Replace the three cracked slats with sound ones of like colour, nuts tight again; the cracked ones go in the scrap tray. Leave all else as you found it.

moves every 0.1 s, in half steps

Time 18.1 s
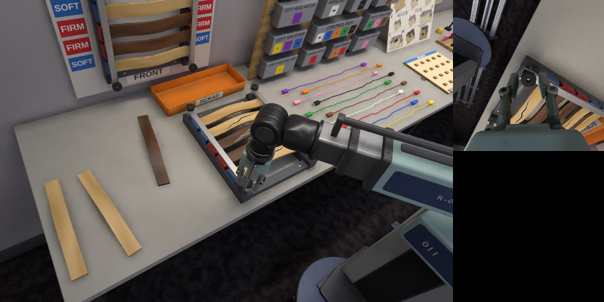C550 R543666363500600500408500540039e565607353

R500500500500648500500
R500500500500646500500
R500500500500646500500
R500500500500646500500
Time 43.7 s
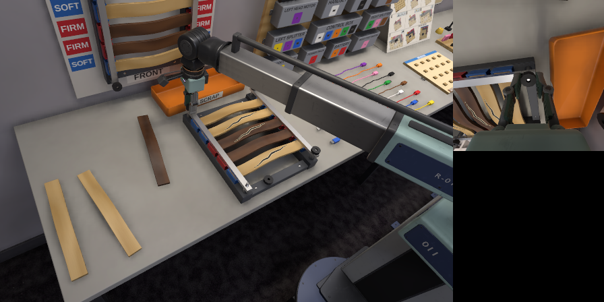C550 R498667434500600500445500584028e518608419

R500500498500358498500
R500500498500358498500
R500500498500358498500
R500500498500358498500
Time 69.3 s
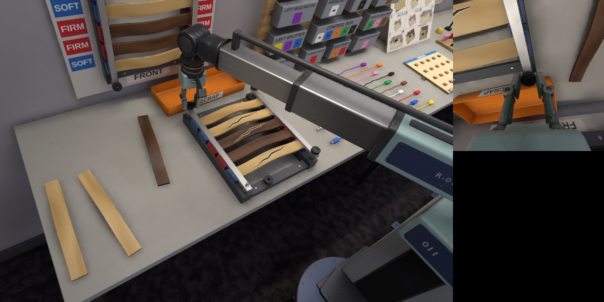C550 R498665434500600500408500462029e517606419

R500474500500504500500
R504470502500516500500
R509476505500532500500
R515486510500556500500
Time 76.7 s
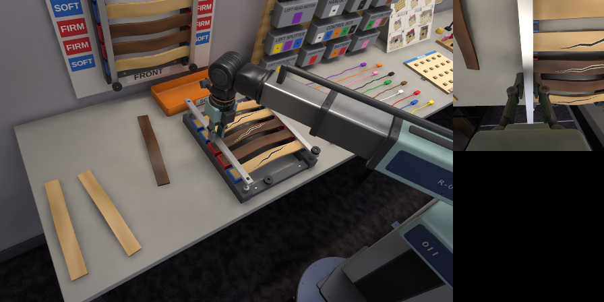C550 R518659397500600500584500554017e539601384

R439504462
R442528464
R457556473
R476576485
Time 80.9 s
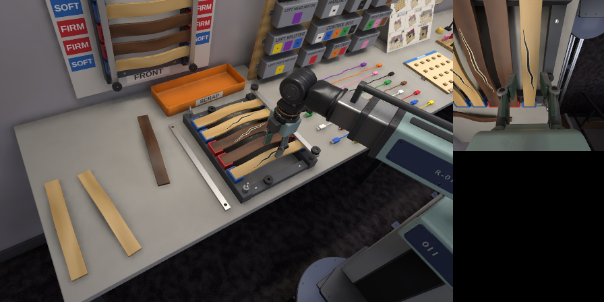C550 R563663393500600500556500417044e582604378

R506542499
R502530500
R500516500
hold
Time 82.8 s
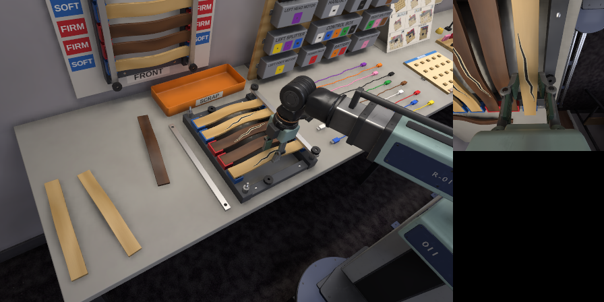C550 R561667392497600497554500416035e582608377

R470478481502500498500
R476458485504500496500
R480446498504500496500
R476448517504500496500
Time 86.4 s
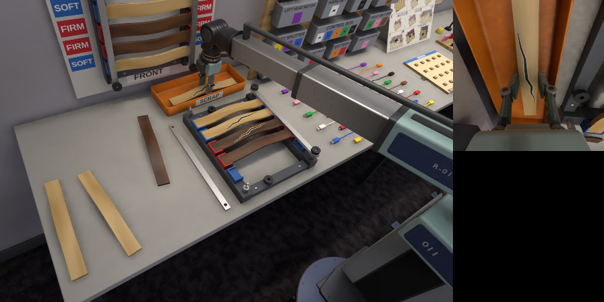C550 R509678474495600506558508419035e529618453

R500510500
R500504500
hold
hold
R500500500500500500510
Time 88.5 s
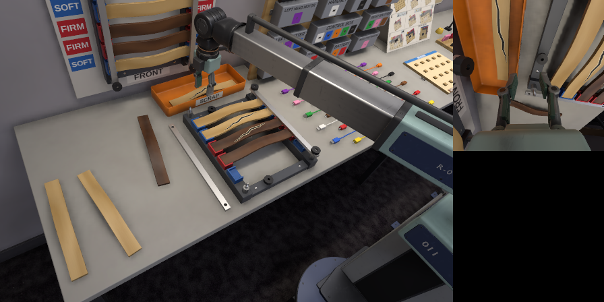C550 R506660447500600500576500436042e526602433

R430500375500450500500
R430502375500450500500
R432502375500450500500
R432500375498452500500
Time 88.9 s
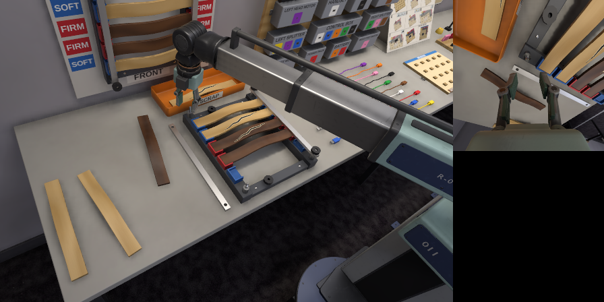C550 R494660425500600500592500462042e515602413

R432500375498452500500
R430500375500450500500
R432500375500450500500
R432500375500450500500
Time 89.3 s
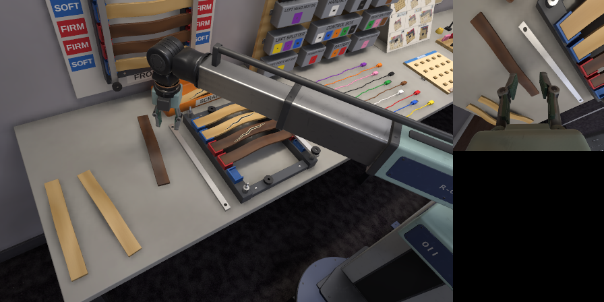C550 R481660402500600501600500492042e505602393

R432500375498450500500
R430500375498450500500
R430500377498452500500
R432500377500452500500
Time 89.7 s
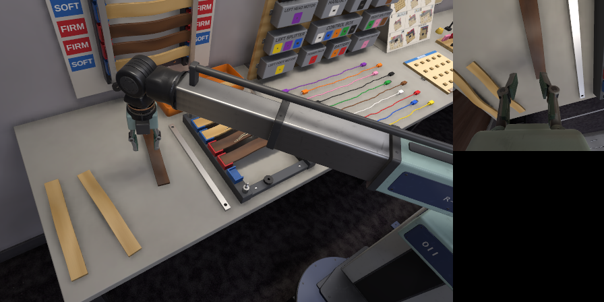C550 R469660380501600500598499522042e493602374

R432500375500450502500
R432500375500450502500
R432502379498452500500
R439512390498456500500
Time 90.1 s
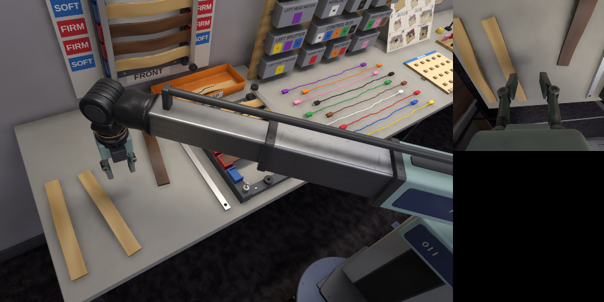C550 R457660358500600500586500550042e482602354

R449528405498462500500
R462548428500472500500
R475566453500482500500
R485568475500490500500
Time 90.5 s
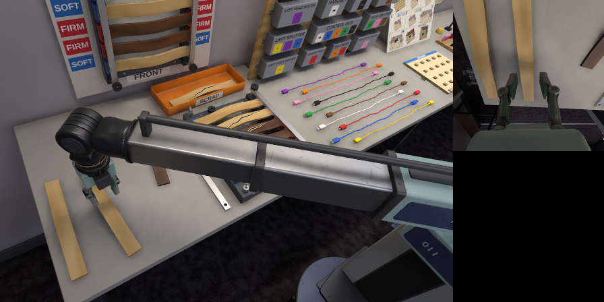C550 R450669346500600500577499564042e475608342

R495560491
R498538496
R500520500
hold
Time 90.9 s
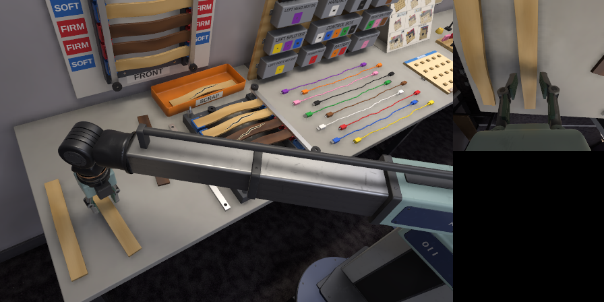C550 R450675345500600500576500565043e474616341

hold
hold
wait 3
R498512502500500500504
R498526502
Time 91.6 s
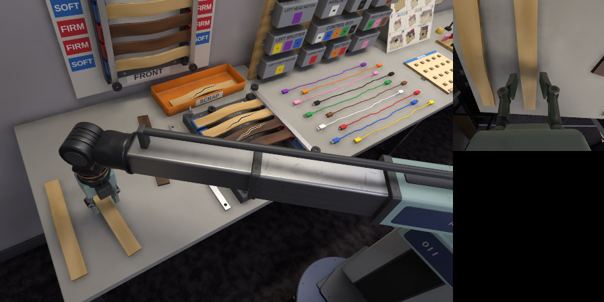C550 R450676346500600500576500565043e474616341

R498536502
R498534500
R500522500
R500512500
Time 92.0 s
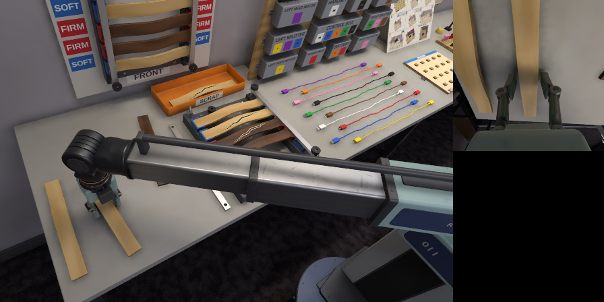C550 R449682346500600500576500565046e474621342

hold
R500500500500502500500
hold
R500500500
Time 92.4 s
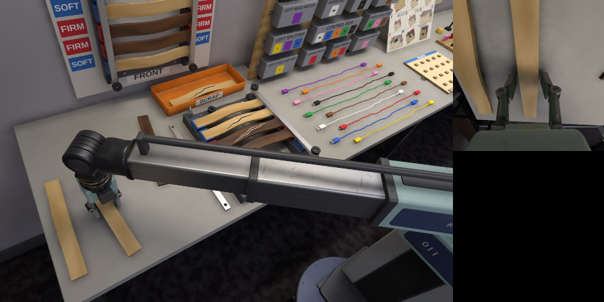C550 R449682346500600500577500564047e474622342

R500500500500500500460
R500500500500500500460
R500500500500500500460
hold
R500500500500500500465
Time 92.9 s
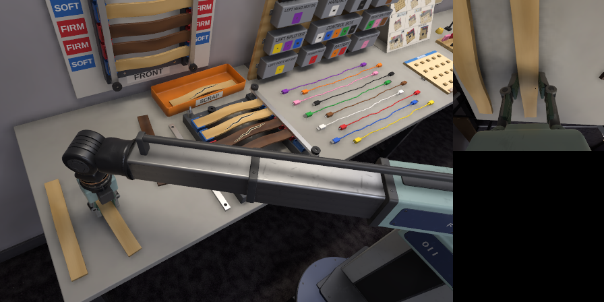C550 R449682346500600500577500564035e474622342

hold
R500498500
R500486500
R500468500
R502440500
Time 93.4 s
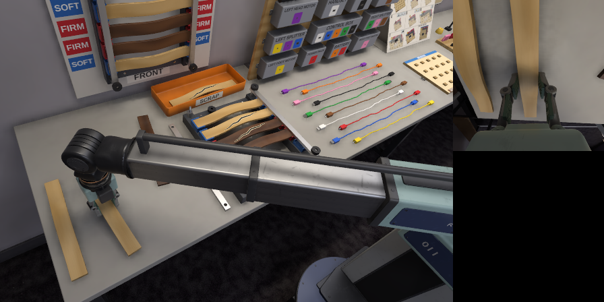C550 R449680346500600500577500564035e474620342

R506418501500502500500
R519404508500510500500
R540404516500518500500
R570424528498532500500
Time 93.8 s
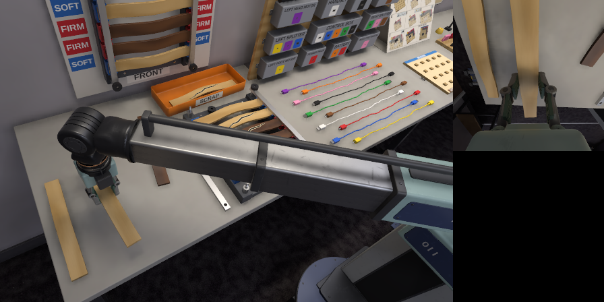C550 R452664347500600500580500560035e477606342

R595450538498544502500
R618476547498556502500
R633492552500562500500
R639498555500566500500
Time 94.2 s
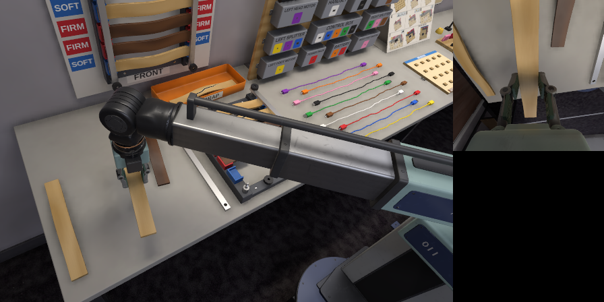C550 R468658353499600499593501538035e497600349

R641500557498566500500
R641500557498566500500
R641500555498566500500
R641500555498568500500
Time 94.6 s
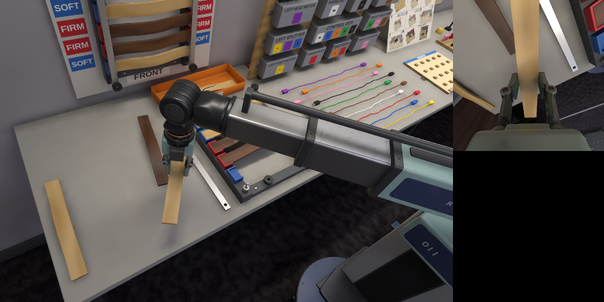C550 R497658364498600499600502492035e522600357

R641500555498568500500
R641500555498566498500
R641500555498566498500
R641500555498566498500
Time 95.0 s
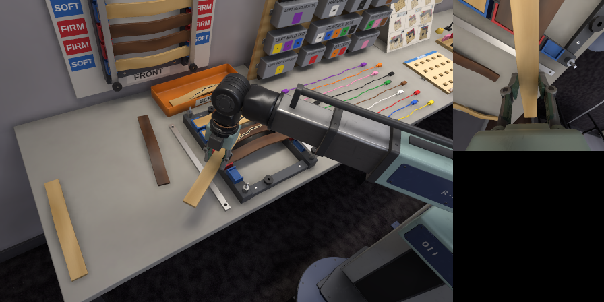C550 R519658373497600498590502457035e546600365

R639500553498566500500
R628500550498560498500
R616504545496554496500
R593516540489540491500
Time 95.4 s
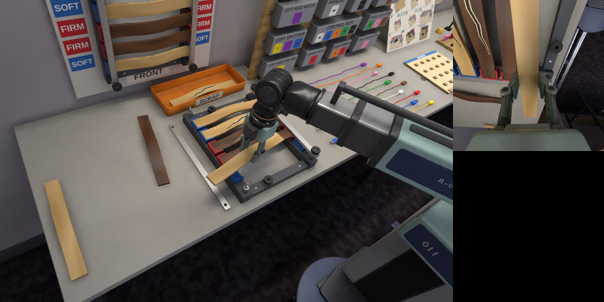C550 R545658383497600497564500423035e568600372

R570526532482526486500
R545530525480512484500
R526528517480504486500
R513518509
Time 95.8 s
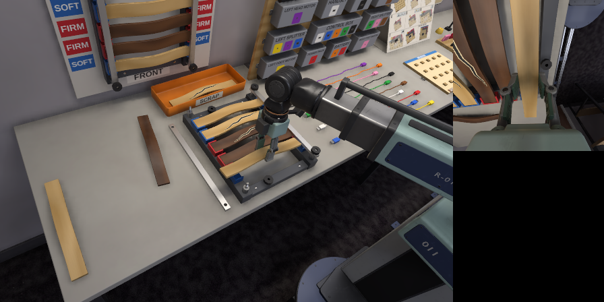C550 R556663388504599486554486417035e573605381

R504508504494500497500
hold
hold
hold
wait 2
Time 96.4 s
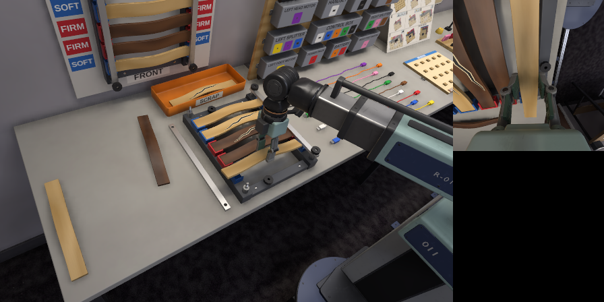C550 R556664389505598483554483417035e573606383

R504510504
R511518509
R515518512
R515512512
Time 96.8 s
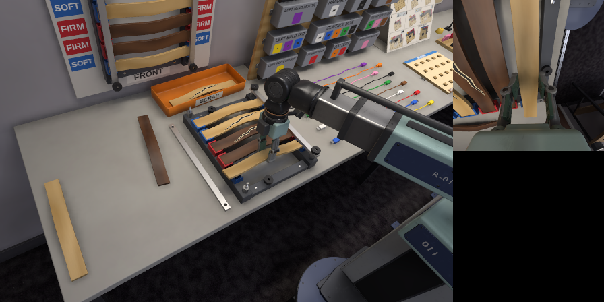C550 R558666390505598483554483417035e574608384

R509508511502500502500
R505506508506502503500
R500506504511502509500
R502506500517500512500
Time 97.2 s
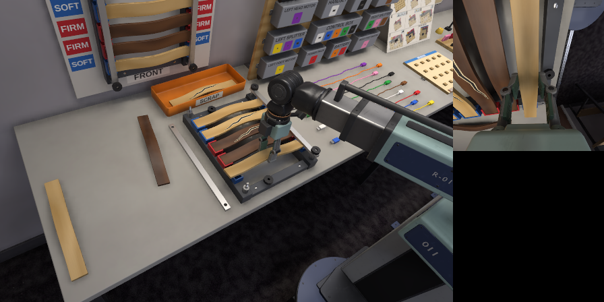C550 R559668391502599487553488416035e576609383

R502508500518500514500
R506508499518498514500
R511504505
R517502508505498506500
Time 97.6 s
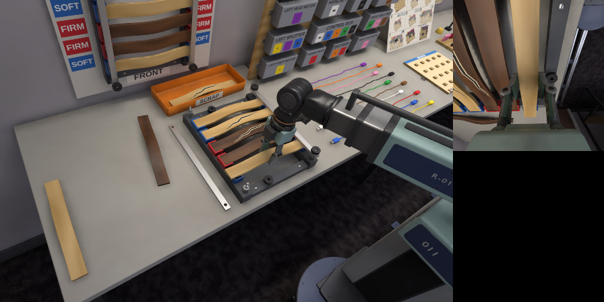C550 R560669391495600497554500416035e582609377

R522502514
R524502513
R519504508502498498500
R513504505
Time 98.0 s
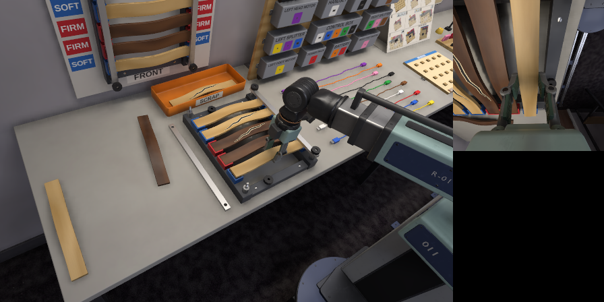C550 R564669393495600497554500416035e585609379

R504504504502500496500
R501504506502502496500
R500506504504502496500
R500508500504500496500
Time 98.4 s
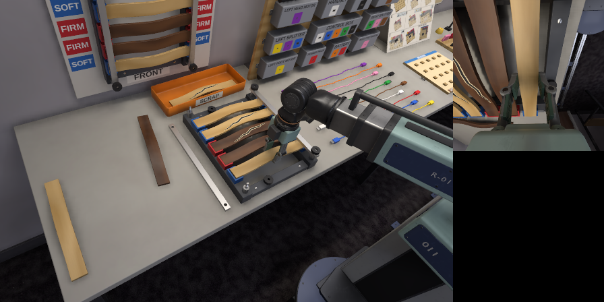C550 R564670393497600498554500416035e584610379

R500506500504500496500
hold
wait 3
R502502502502500498510
R502502502502500498508
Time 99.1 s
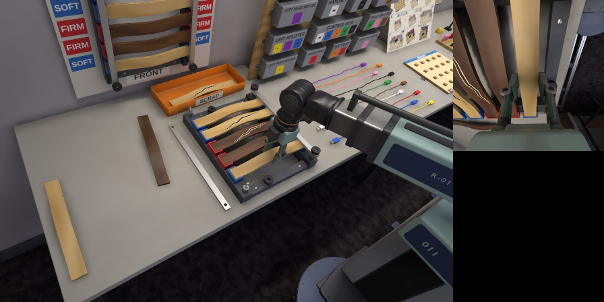C550 R564670393498600499554500416035e584610378

hold
hold
hold
hold
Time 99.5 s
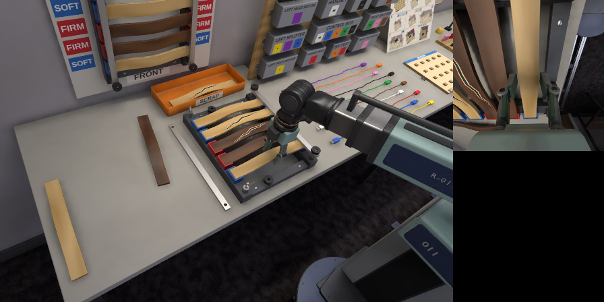C550 R564671394499600499554500416043e584610378

R500492500
R500480500
R498464502
R495450507
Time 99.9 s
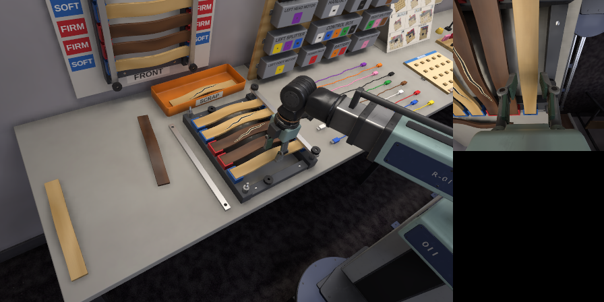C550 R564667394499600500554500416043e583608378

R484448522502500498500
R472460541
R457478565
R443492585
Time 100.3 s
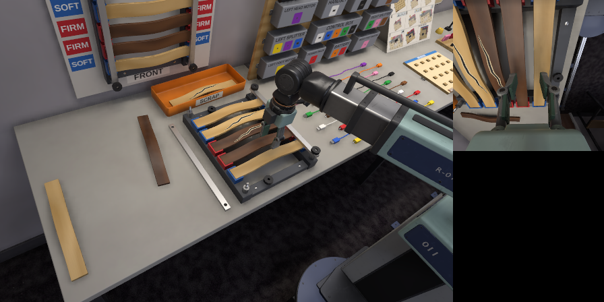C550 R559660402500600500554500416043e579602384

R440500589
R445508581
R460520561
R474536537
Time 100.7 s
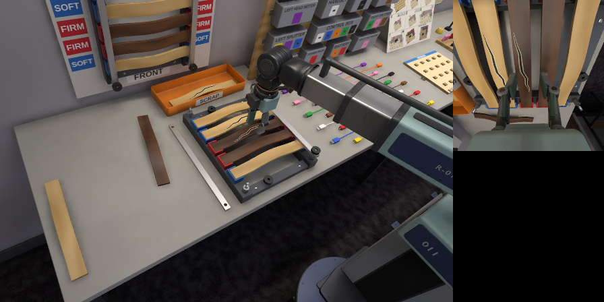C550 R549662415500600500554500416043e568603398

R488544519
R495542507
R500530502
hold
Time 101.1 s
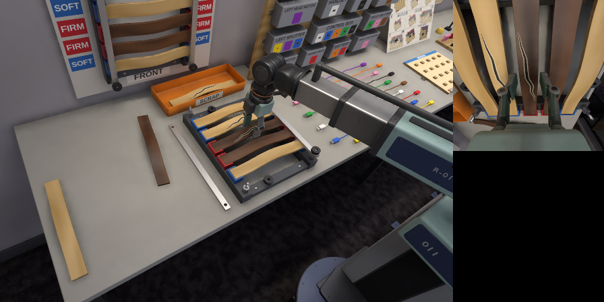C550 R548669417500600500554500416043e567609400

hold
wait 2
R500500500500500500460
R500500500500500500460
R500500500500500500460
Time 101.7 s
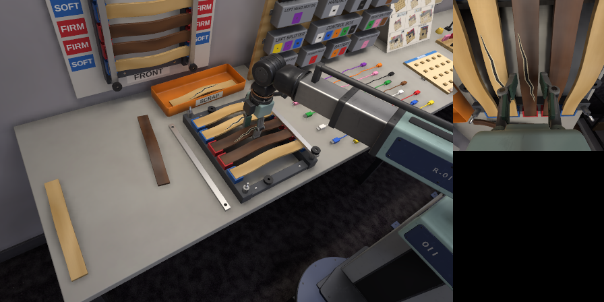C550 R548669417500600500554500416040e567610400

R500500500500500500460
hold
hold
R500496500498500502500
R500490500495500507500
